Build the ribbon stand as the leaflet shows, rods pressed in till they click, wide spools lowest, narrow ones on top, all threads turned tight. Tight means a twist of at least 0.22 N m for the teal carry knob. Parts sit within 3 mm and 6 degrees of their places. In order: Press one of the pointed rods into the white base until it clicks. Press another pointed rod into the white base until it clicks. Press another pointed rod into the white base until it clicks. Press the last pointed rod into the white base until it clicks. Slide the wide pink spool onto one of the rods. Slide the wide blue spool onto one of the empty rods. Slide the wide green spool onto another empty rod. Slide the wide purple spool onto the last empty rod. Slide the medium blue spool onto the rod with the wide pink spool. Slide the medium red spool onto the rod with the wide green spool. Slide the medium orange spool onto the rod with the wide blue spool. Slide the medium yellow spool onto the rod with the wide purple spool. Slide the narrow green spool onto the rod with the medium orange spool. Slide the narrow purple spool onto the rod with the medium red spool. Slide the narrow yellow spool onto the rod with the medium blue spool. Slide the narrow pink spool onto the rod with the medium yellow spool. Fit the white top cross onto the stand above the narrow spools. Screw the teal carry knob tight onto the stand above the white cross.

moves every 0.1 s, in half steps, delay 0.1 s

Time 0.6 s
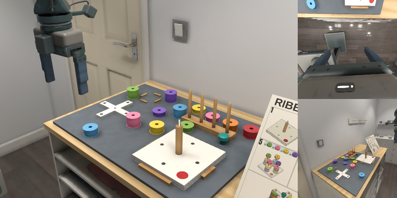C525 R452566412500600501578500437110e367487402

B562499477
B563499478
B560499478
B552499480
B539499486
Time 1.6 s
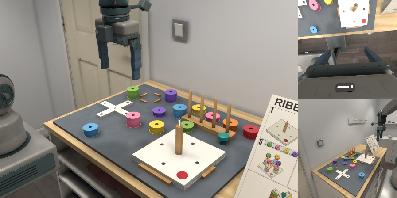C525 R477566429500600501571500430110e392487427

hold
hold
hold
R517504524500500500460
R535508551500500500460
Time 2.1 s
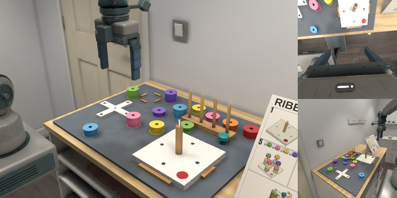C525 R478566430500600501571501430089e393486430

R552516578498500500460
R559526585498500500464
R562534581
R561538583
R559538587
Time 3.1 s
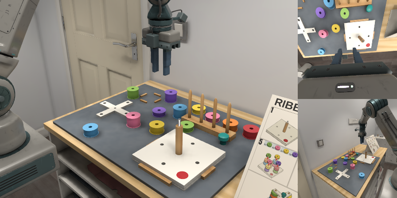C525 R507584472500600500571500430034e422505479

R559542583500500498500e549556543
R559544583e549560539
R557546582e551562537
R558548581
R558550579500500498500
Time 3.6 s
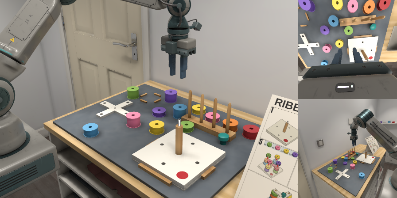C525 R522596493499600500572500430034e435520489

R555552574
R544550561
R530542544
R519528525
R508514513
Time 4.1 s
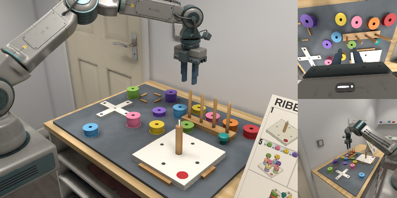C525 R531607506500600500571500430034e445534493

hold
R502500500
hold
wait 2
R500520500
R500544500
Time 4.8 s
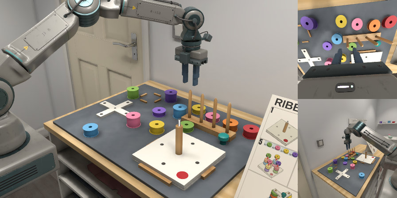C525 R532608507500600500571500430034e446535493

R500566500e506530517
R502568500
R500558500
R500540500
R498522500
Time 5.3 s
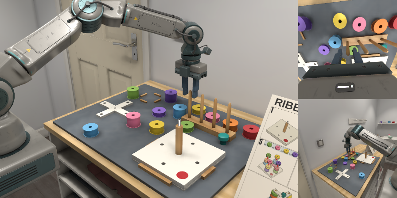C525 R532623507500600500571500430034e447541496

hold
hold
R500498500
hold
hold
R500500500500500500466
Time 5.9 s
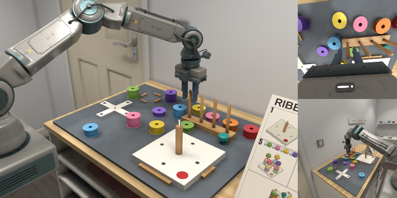C525 R532624507500600500571500430034e447541496

hold
hold
hold
R500496500
R500476500
R497456495
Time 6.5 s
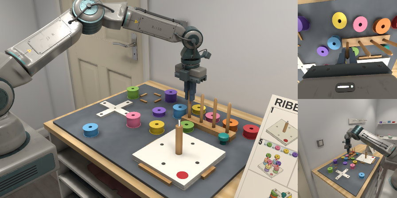C525 R532623507500600500571500430011e447541496

R484446472
R465454445
R454464425
R447476414e460438484
R445484412e462444483
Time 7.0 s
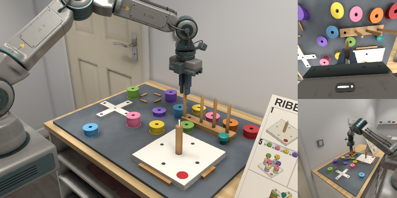C525 R524613493501600501571500430011e439526492

R445488414e465448479
R445490412e469450474
R445496412
R445502414500500502500
R447508418
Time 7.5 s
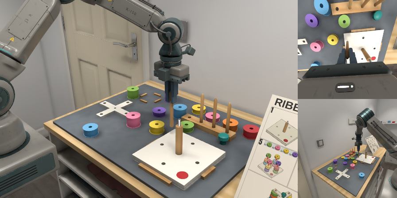C525 R510611472501600500571500430011e431514485

R461516434
R474522456
R487518478
R493510489
hold
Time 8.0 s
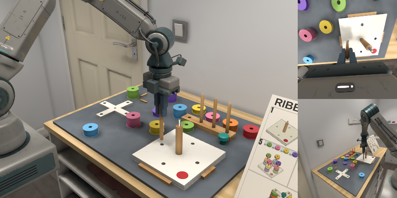C525 R504615461500600500571500430011e430510481

hold
R500500502
hold
hold
hold
R502508498e503508505
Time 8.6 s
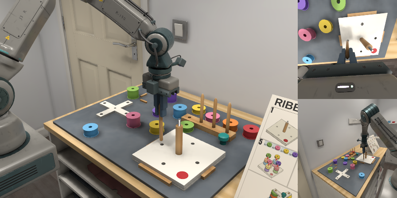C525 R504615461500600500571500430011e430510481

R503518496502500498500e510510503
R502524498
R500524498
R500526500
R500528500
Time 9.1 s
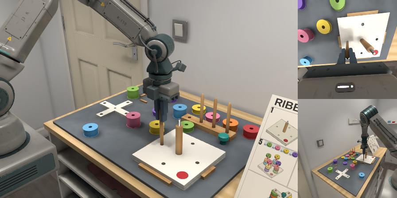C525 R504620461501600501571500430011e433513482

R500530500
R500528500
R500524500
R500522502
R498512502
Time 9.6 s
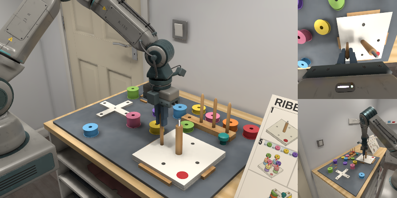C525 R504623461501600501571500430011e434514482

R498502500
R498500500
hold
hold
R498500500500500502523
hold
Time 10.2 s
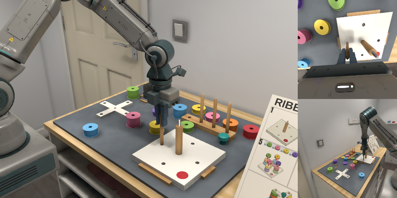C525 R504623461501600501571500430011e434514481

hold
hold
R507490507
R520472519
R539460538
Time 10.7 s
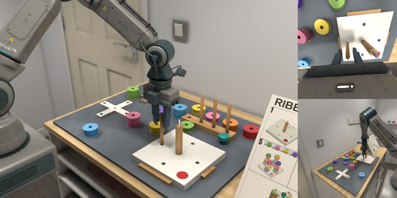C525 R505622461500600501571501430034e434514482

R557462554e511524524
R568470566498500500500
R573474571
R573476569
R573478569
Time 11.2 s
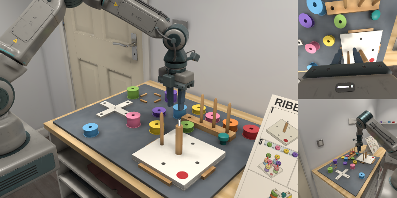C525 R520613476500600500571500430034e440522487

R575482571500500500500e545560512
R575484571498502500500
R568490566
R557494552
R540500536
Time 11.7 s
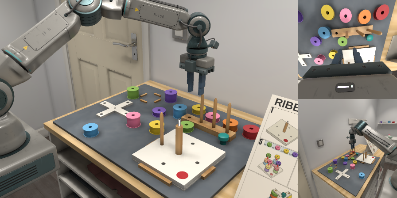C525 R538610493500600499571500429034e452537488

R521502521
R509500509
hold
hold
hold
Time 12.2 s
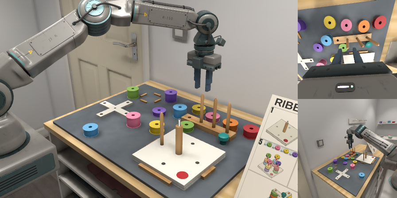C525 R542610497500600500571500429034e455541487

R500500500
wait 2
R500520500
R500540500
R500560500
R500560502500498500500
R500552500
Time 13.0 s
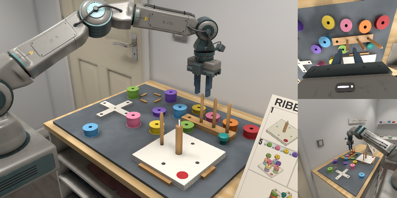C525 R542618497500600500571500429034e455544488

R500536500
R500518500
hold
R500500500
hold
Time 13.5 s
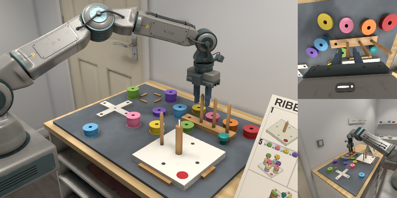C525 R542625497500600500571500430034e456546489

hold
R500500500500500500466
hold
hold
hold
R500486500
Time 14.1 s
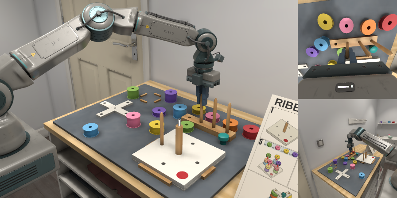C525 R542625497500600500571500430011e456546488

R500462500e494488499
R493448481e486470498
R481452447e479452493
R471466415e474440486
R465478400e474442480
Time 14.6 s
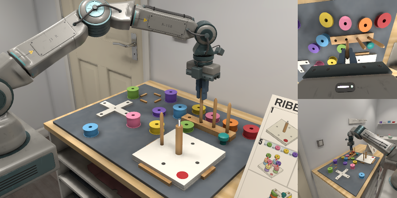C525 R540616491500600500571500430011e452537487

R463490398e479448477
R464498396e483454474
R468504407e489464474
R474508426e495476479
R482508453e498488488
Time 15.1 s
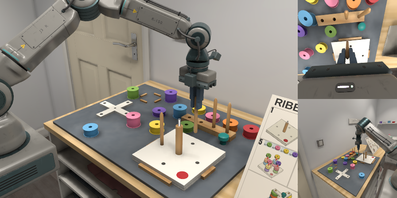C525 R531614466500600500571500430011e448526481

R490506472e501494494
R496504487
hold
R500500500
hold
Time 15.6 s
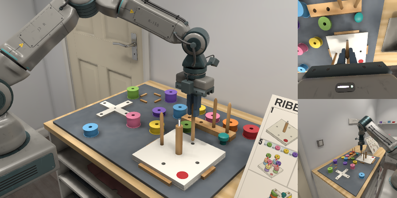C525 R529616461500600500571499430011e448525480

hold
hold
R502508500502500500500
R502516498504500501500
R502522498
R500524500
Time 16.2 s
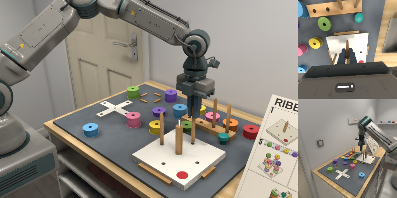C525 R530618461500600501571501430011e450526479

R500526502
R500528500
R500528500
R500526500
R500520500
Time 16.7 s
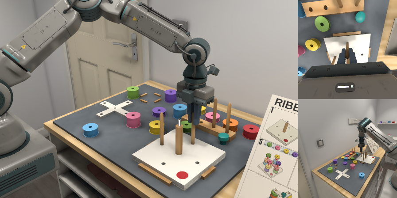C525 R530623461500600501571501430011e451528480

hold
R500512500
R500504500
R500502500
hold
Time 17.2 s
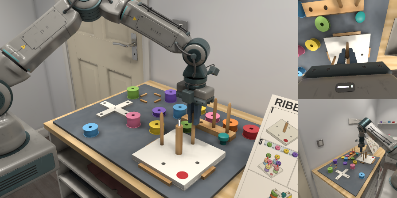C525 R530623461500600501571501430011e451528479

hold
R500502500500500502523
hold
hold
hold
R500484502
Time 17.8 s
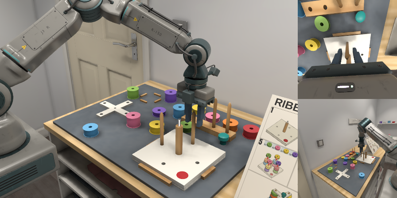C525 R530623461499600501571501430034e451529479

R500458502500500498500e486484502
R513436508503500496500
R537430521507500491500
R566444533512500487500
R587462544514500486500
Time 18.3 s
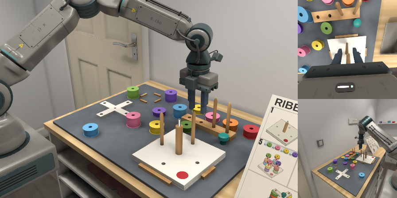C525 R537610465505600506571501430034e450526477

R596480551514500486500
R599494556514500484500e549556482
R588504548514500486500e547558484
R571512540510500487500
R549514527507500491500
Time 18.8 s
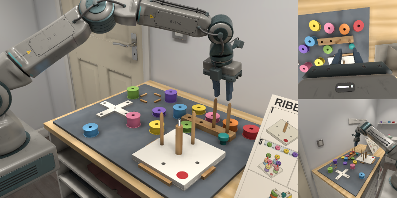C525 R559608477516597516571500430034e462538472

R528510516
R513504506
hold
hold
hold
hold
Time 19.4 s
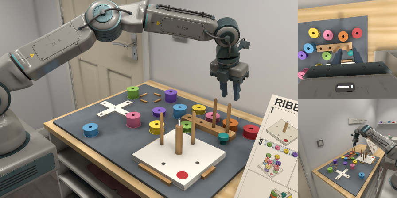C525 R562609479518597518571500430034e464542471

hold
R500520500
R502540500
R502560500
R500562500
R500552500
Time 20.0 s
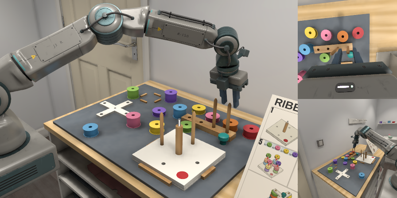C525 R563620479518597518571500430034e465545472

R500536500
R500520498
hold
hold
hold
R500500500500500498466
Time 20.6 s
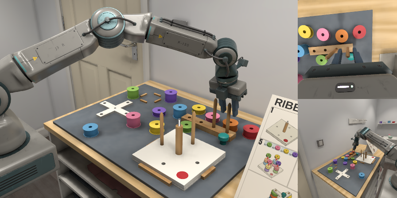C525 R563624479518597518571500430034e466547472

hold
hold
hold
R500484500
R498456500
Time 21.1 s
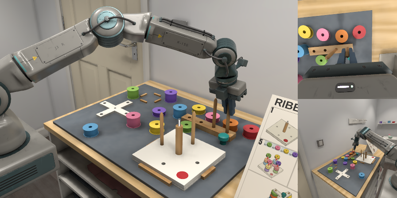C525 R563624479519597518571500430011e466546472

R486436482
R464436455e472438496
R443452428502500502500e460428495
R433472414
R430490406
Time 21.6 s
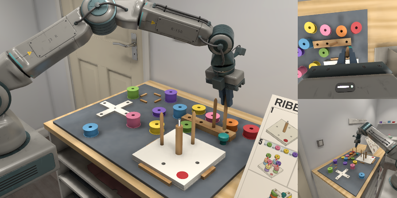C525 R555611469519596519571500430011e458531471

R428502403
R426508405
R426512407e474456472
R435516416e481466475
R449518432e489478476
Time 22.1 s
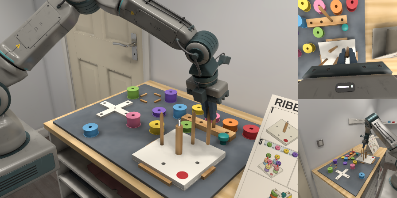C525 R537612445519596519571500430011e451518463

R466516453e494486481
R479512475
R491504489
hold
hold
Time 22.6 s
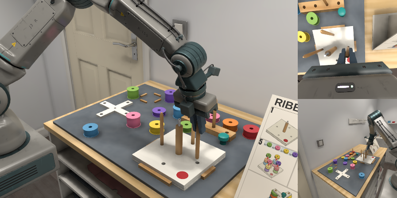C525 R531615437519597518571500430011e450516460

hold
hold
hold
R502508500
R502518498
R502524498
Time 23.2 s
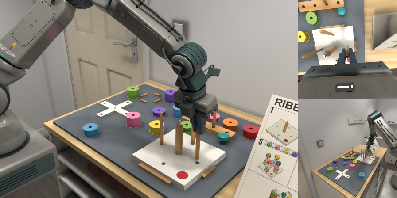C525 R531617436518597518571500430011e451517460

R502522498
R500524500
R500528500
R500532500
R500526500
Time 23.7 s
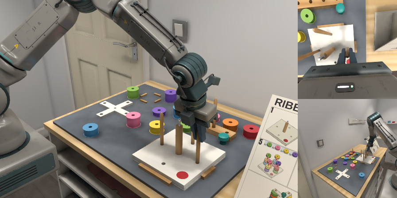C525 R531623436518597518571500430011e453519460

R500522500
R500520500500500500500
R500512500
R500504500
R500502500
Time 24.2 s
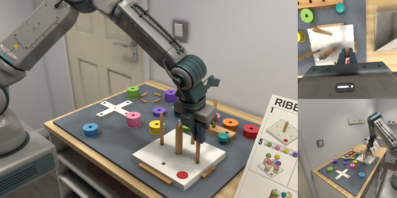C525 R531623436519596519571500430011e453519459

R500502500
hold
hold
R500502500500500500523
hold
hold
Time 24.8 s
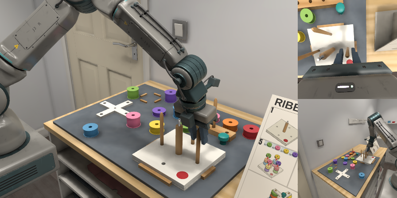C525 R531623436519596519571500430034e453519459

hold
R500484500
R500460500e485486508
R504438515498498502500
R513432538495496505500
R526444564493494507500
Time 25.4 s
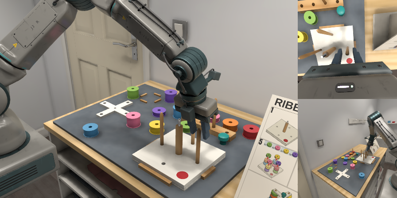C525 R532615438518597518572500430034e450517462

R533462581491492509500
R538480592489492509500
R539488596488490511500e518548549
R539494596489490509500
R539498596489490509500
